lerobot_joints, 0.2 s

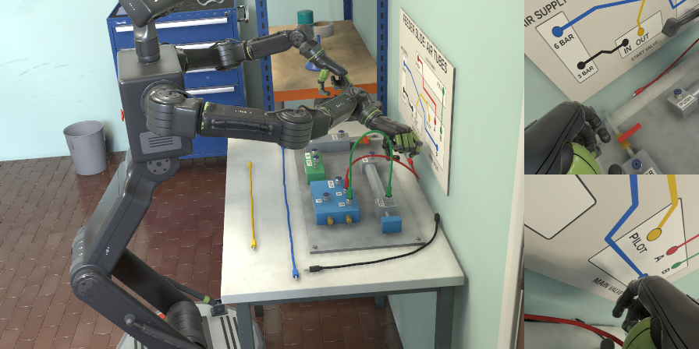R joints 78 16 -86 60 19 -98 82, 666 -243 952, 6 -46 -88, 68 -62 38, 16, tips 17 25 107, 17 68 108, 7 44 74, -10 40 66, -21 39 59. L joints 72 41 -59 87 72 -69 23, 592 163 1007, -8 -19 -98, -94 35 0, 16, tips 17 -25 106, 17 -69 108, 6 -43 74, -10 -41 66, -22 -39 60. Torso joints 425. Base. Camera 4 -1824 1802, 15 88 -46, 98 -20 -8
{"right_j1.pos": 78.1, "right_j2.pos": 15.7, "right_j3.pos": -85.9, "right_j4.pos": 59.7, "right_j5.pos": 19.5, "right_j6.pos": -98.3, "right_j7.pos": 82.0, "right_grip.pos": 16, "right_thumb_x.pos": 17.5, "right_thumb_y.pos": 25.4, "right_thumb_z.pos": 106.7, "right_index_x.pos": 17.4, "right_index_y.pos": 68.3, "right_index_z.pos": 107.7, "right_middle_x.pos": 6.7, "right_middle_y.pos": 43.8, "right_middle_z.pos": 74.1, "right_ring_x.pos": -10.1, "right_ring_y.pos": 40.5, "right_ring_z.pos": 65.8, "right_little_x.pos": -21.1, "right_little_y.pos": 39.3, "right_little_z.pos": 59.4, "left_j1.pos": 71.6, "left_j2.pos": 40.8, "left_j3.pos": -58.6, "left_j4.pos": 86.6, "left_j5.pos": 71.9, "left_j6.pos": -69.1, "left_j7.pos": 23.2, "left_grip.pos": 16, "left_thumb_x.pos": 17.0, "left_thumb_y.pos": -25.4, "left_thumb_z.pos": 106.4, "left_index_x.pos": 17.1, "left_index_y.pos": -68.7, "left_index_z.pos": 108.0, "left_middle_x.pos": 6.1, "left_middle_y.pos": -43.3, "left_middle_z.pos": 74.0, "left_ring_x.pos": -9.6, "left_ring_y.pos": -40.6, "left_ring_z.pos": 65.6, "left_little_x.pos": -21.6, "left_little_y.pos": -39.3, "left_little_z.pos": 59.6, "t1.pos": 424.9, "forward.pos": 0.0, "left.pos": 0.0, "turn_left.pos": 0.0}

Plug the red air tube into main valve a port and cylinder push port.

{"right_j1.pos": 76.9, "right_j2.pos": 16.0, "right_j3.pos": -86.0, "right_j4.pos": 58.5, "right_j5.pos": 18.8, "right_j6.pos": -96.5, "right_j7.pos": 82.7, "right_grip.pos": 16, "right_thumb_x.pos": 17.5, "right_thumb_y.pos": 25.2, "right_thumb_z.pos": 106.7, "right_index_x.pos": 17.4, "right_index_y.pos": 68.3, "right_index_z.pos": 107.6, "right_middle_x.pos": 6.6, "right_middle_y.pos": 43.8, "right_middle_z.pos": 74.2, "right_ring_x.pos": -10.1, "right_ring_y.pos": 40.4, "right_ring_z.pos": 64.9, "right_little_x.pos": -21.3, "right_little_y.pos": 39.3, "right_little_z.pos": 58.8, "left_j1.pos": 71.6, "left_j2.pos": 40.8, "left_j3.pos": -58.6, "left_j4.pos": 86.6, "left_j5.pos": 71.9, "left_j6.pos": -69.1, "left_j7.pos": 23.2, "left_grip.pos": 16, "left_thumb_x.pos": 16.9, "left_thumb_y.pos": -24.7, "left_thumb_z.pos": 106.4, "left_index_x.pos": 17.1, "left_index_y.pos": -68.5, "left_index_z.pos": 108.0, "left_middle_x.pos": 6.1, "left_middle_y.pos": -43.3, "left_middle_z.pos": 74.1, "left_ring_x.pos": -9.6, "left_ring_y.pos": -40.4, "left_ring_z.pos": 65.4, "left_little_x.pos": -21.4, "left_little_y.pos": -39.4, "left_little_z.pos": 59.6, "t1.pos": 424.9, "forward.pos": 0.1, "left.pos": 0.0, "turn_left.pos": 0.0}
